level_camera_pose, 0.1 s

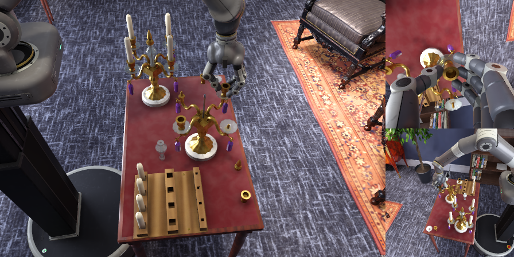R 123 662 724, 9 100 -4, 99 -9 -12, 25, tips 0 -24 175, 30 15 177, 0 24 178, -30 15 177. Base. Camera 917, 2 78 63, 100 -2 0
R531666431509600496599491488025t500500500i500500500m500500500r500500500 B500500500

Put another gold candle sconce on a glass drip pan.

R531666431509600496599491488023t500499500i500501500m500501500r500501500
